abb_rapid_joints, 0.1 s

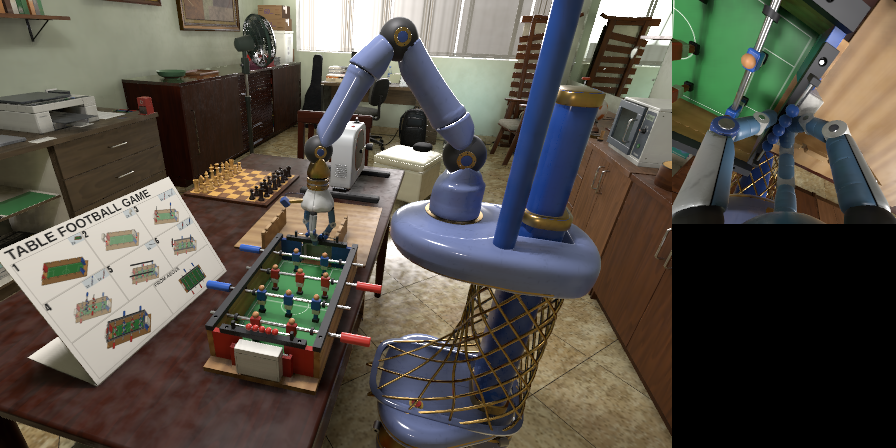R joints -5 31 17 121 -8 29 114, 422 151 97, -2 8 -100, 5 -100 -8, 8, tips 0 -17 146, 6 8 142, -6 8 142. Torso joints 537. Base. Camera 128 1042 620, 23 -86 -45, -96 -27 3
MoveAbsJ [-5.1,30.8,17.0,120.9,-8.0,28.9,114.1], vmax, fine, tool0;
g_MoveTo 8.2;
Set_thumb [0.0,-17.1,145.6];
Set_index [5.8,7.6,142.2];
Set_middle [-6.0,7.6,142.3];
Set_torso [536.9];
Set_base [0.0,0.0,0.0];

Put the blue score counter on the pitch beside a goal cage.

MoveAbsJ [-5.1,31.0,17.0,120.8,-8.0,28.9,114.1], vmax, fine, tool0;
g_MoveTo 6.7;
Set_thumb [0.0,-17.1,143.6];
Set_index [11.8,7.6,143.2];
Set_middle [-12.0,7.6,143.3];
